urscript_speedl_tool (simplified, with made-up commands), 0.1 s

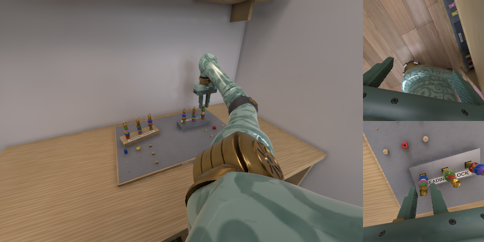R 119 322 678, 0 100 0, -93 0 -36, 25. L -302 706 -154, 0 100 0, 28 0 96, 110. Base. Head -74 32. Camera 1288, 0 53 85, 100 0 0

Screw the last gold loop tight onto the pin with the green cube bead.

right: speedl(in_tool([-0.005, -0.007, -0.003, -0.02, 0.02, -1.92]), a=5)
right: rq_move(197)
left: speedl(in_tool([0.000, 0.000, 0.000, 0.00, 0.00, 0.00]), a=5)
left: rq_move(0)
set_base([0.000, 0.000, 0.00])
set_head([0.00, 0.00])
